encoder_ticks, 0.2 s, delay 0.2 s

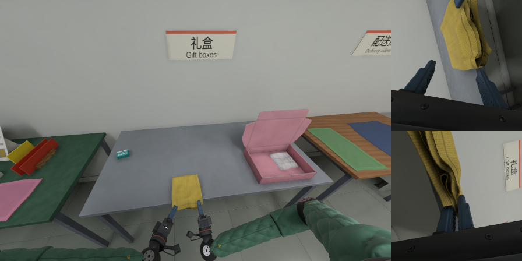R joints 33 35 -110 107 -77 -93 24, 480 -51 2, 97 15 17, -17 -2 99, 7. L joints 27 52 -99 132 -54 -69 -15, 416 93 67, 88 -33 -33, -17 43 -89, 70. Torso joints 848. Base. Camera 144 -5 820, 78 -6 -62, -8 -100 0
2427,2444,801,3262,1174,992,2316,7,2354,2636,922,3549,1437,1267,1878,70,848,0,0,2048

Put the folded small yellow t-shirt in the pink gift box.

2427,2444,801,3261,1174,992,2317,5,2279,2581,933,3453,1220,1166,2058,70,849,0,0,2048
